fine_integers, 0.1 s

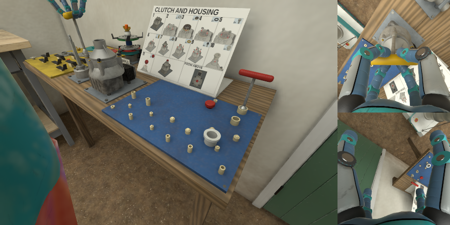R 382 -249 1301, 0 0 -100, 0 100 0, 126, tips 0 -73 123, 72 0 123, 0 72 123, -72 0 123. L 282 641 1055, 0 1 -100, -7 100 1, 18, tips 0 15 122, 16 0 122, 0 -16 122, -16 0 122. Base. Head 47 37. Camera 135 63 1089, 54 58 -61, 73 -68 0
38243,-24897,130125,2,-31404,-9,12610,0,-7256,12322,7237,0,12328,0,7238,12328,-7239,0,12327,28240,64079,105507,-1021,31364,140,1835,0,1539,12208,1583,0,12201,0,-1636,12201,-1579,0,12192,0,0,0,8233,6530

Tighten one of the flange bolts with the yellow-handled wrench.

38279,-24872,130114,3,-31407,-3,12610,0,-7253,12323,7235,0,12329,0,7235,12329,-7235,0,12329,28301,64088,105387,6473,30753,216,382,0,-208,11194,-718,700,10798,-100,463,11002,819,600,10695,-26,8,1,8221,6522
